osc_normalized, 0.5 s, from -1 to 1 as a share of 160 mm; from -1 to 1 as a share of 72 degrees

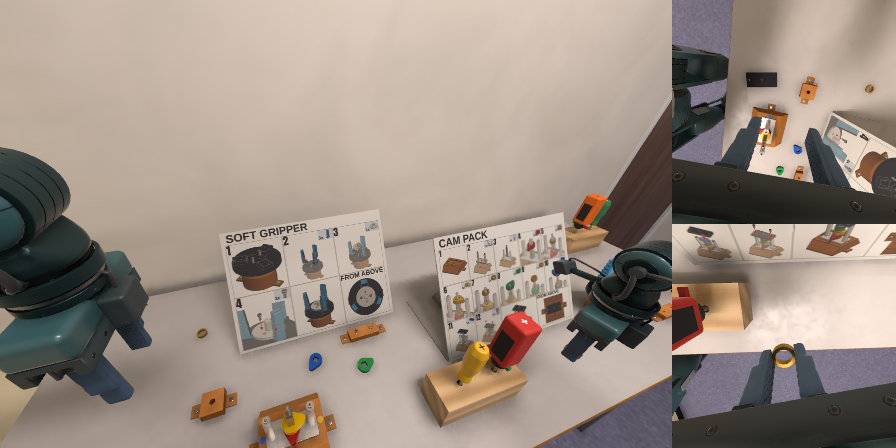R 315 -491 155, 1 -1 -100, 35 -94 1, 23. L 301 202 309, 1 0 -100, 99 16 0, 50. Base. Head -8 32. Camera 118 -12 592, 84 -12 -53, -14 -99 0

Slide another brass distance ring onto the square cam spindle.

[-0.009, 0.345, 0.707, 0.001, -0.003, 0.202, 0.70, 0.000, 0.000, 0.000, 0.000, 0.000, 0.000, 0.09, 0.000, 0.000, 0.000, 0.000, 0.000]
